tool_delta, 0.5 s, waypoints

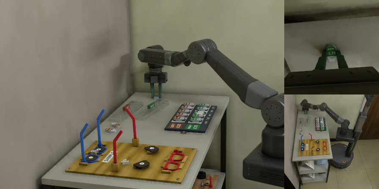R 44 705 2334, 0 100 0, 96 0 -28, 27. Base. Camera 720, -1 29 96, 100 4 0

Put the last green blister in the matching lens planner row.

R490512476500500492496 B500500500
